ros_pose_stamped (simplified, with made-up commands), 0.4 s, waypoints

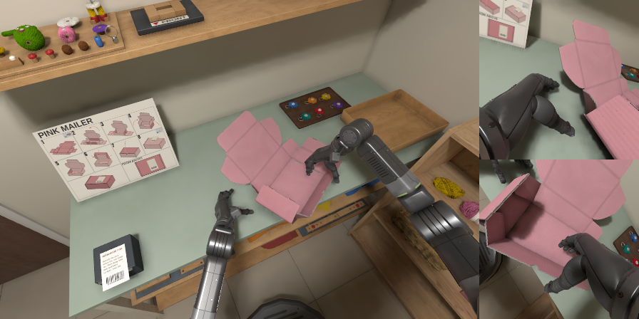R 529 -254 918, -34 -11 -93, 76 55 -35, 90, tips 15 -6 124, 21 99 125, 4 99 125, -13 100 122, -27 97 106. L 548 55 860, 35 -72 -61, -90 -44 0, 96, tips 15 11 124, 21 -102 125, 4 -105 125, -13 -105 121, -28 -103 103. Base. Camera 169 130 1640, 58 -13 -80, -28 -96 -4
right_pose: {position: {x: 0.5291, y: -0.2541, z: 0.9182}, orientation: {x: -0.458, y: -0.870, z: 0.132, w: 0.128}}
right_gripper: {position: 0.0903}
right_thumb: {thumb_x: 0.0148, thumb_y: -0.0059, thumb_z: 0.1243}
right_index: {index_x: 0.0209, index_y: 0.0993, index_z: 0.1254}
right_middle: {middle_x: 0.0040, middle_y: 0.0994, middle_z: 0.1254}
right_ring: {ring_x: -0.0129, ring_y: 0.1000, ring_z: 0.1219}
right_little: {little_x: -0.0272, little_y: 0.0974, little_z: 0.1059}
left_pose: {position: {x: 0.5479, y: 0.0551, z: 0.8600}, orientation: {x: 0.760, y: -0.475, z: 0.376, w: 0.236}}
left_gripper: {position: 0.0960}
left_thumb: {thumb_x: 0.0149, thumb_y: 0.0106, thumb_z: 0.1235}
left_index: {index_x: 0.0207, index_y: -0.1020, index_z: 0.1254}
left_middle: {middle_x: 0.0041, middle_y: -0.1045, middle_z: 0.1251}
left_ring: {ring_x: -0.0129, ring_y: -0.1048, ring_z: 0.1211}
left_little: {little_x: -0.0281, little_y: -0.1032, little_z: 0.1029}
base: {forward: 0.0000, left: 0.0000, turn_left: 0.000}

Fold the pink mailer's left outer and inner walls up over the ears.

right_pose: {position: {x: 0.5392, y: -0.2555, z: 0.8594}, orientation: {x: -0.440, y: -0.875, z: 0.159, w: 0.127}}
right_gripper: {position: 0.0901}
right_thumb: {thumb_x: 0.0149, thumb_y: -0.0061, thumb_z: 0.1243}
right_index: {index_x: 0.0209, index_y: 0.0989, index_z: 0.1254}
right_middle: {middle_x: 0.0040, middle_y: 0.0998, middle_z: 0.1254}
right_ring: {ring_x: -0.0129, ring_y: 0.1002, ring_z: 0.1219}
right_little: {little_x: -0.0279, little_y: 0.1001, little_z: 0.1045}
left_pose: {position: {x: 0.5486, y: 0.0545, z: 0.8600}, orientation: {x: 0.759, y: -0.475, z: 0.377, w: 0.236}}
left_thumb: {thumb_x: 0.0147, thumb_y: 0.0103, thumb_z: 0.1233}
left_index: {index_x: 0.0207, index_y: -0.1041, index_z: 0.1253}
left_middle: {middle_x: 0.0041, middle_y: -0.1046, middle_z: 0.1248}
left_ring: {ring_x: -0.0128, ring_y: -0.1050, ring_z: 0.1211}
left_little: {little_x: -0.0284, little_y: -0.1030, little_z: 0.1025}
